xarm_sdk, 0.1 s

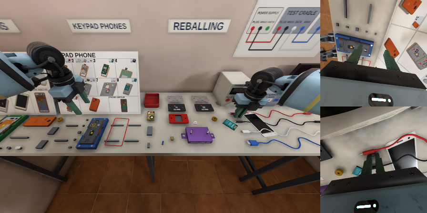R 569 -396 864, 1 0 -100, -5 -100 0, 11. L 545 337 951, 1 -1 -100, 100 0 1, 61. Base. Head 0 44. Camera 210 0 1273, 72 0 -69, 0 -100 0
right.set_servo_cartesian([569.0, -395.9, 864.5, 180.0, -0.3, -3.1])
right.set_gripper_position(86)
left.set_servo_cartesian([545.5, 337.1, 951.5, 179.7, 0.4, 90.2])
left.set_gripper_position(475)
base.move(0.0, 0.0, 0.0)
head.move(-0.1, 44.0)

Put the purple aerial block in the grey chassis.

right.set_servo_cartesian([569.0, -395.9, 877.7, 180.0, -0.3, -3.1])
right.set_gripper_position(64)
base.move(0.0, 0.1, 0.0)
head.move(-0.2, 44.0)
